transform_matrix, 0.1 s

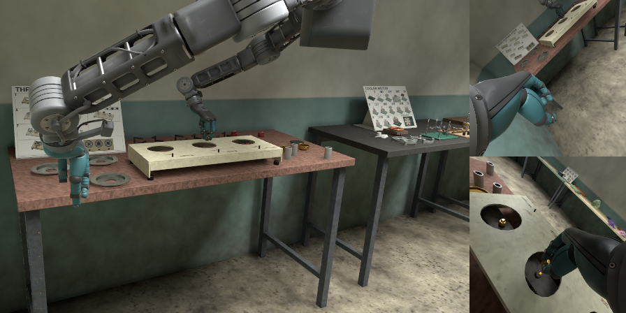R 444 -364 106, 0 -1 -100, -91 41 0, 6, tips 14 37 124, 24 59 126, 5 56 125, -10 43 56. L 464 537 178, -1 0 -100, -42 91 0, 27, tips 15 -26 125, 24 -68 125, 6 -68 125, -10 -40 66. Base. Camera 30 1212 490, 17 -95 -27, -98 -20 6
right matrix: -0.414 -0.910 -0.003 0.444 -0.910 0.414 -0.006 -0.364 0.006 0.000 -1.000 0.106; gripper: 0.006; thumb: 0.014 0.037 0.124; index: 0.024 0.059 0.126; middle: 0.005 0.056 0.125; ring: -0.010 0.043 0.056
left matrix: -0.907 -0.422 -0.006 0.464 -0.422 0.907 -0.002 0.537 0.006 0.001 -1.000 0.178; gripper: 0.027; thumb: 0.015 -0.026 0.125; index: 0.024 -0.068 0.125; middle: 0.006 -0.068 0.125; ring: -0.010 -0.040 0.066
base: 0.000 0.000 0.000

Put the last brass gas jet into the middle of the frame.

right matrix: -0.338 -0.941 -0.004 0.451 -0.941 0.338 -0.003 -0.355 0.004 0.002 -1.000 0.086; gripper: 0.000; thumb: 0.015 0.052 0.119; index: 0.022 0.049 0.122; middle: 0.005 0.051 0.123
left matrix: -0.907 -0.422 -0.006 0.464 -0.422 0.907 -0.003 0.537 0.006 0.000 -1.000 0.178
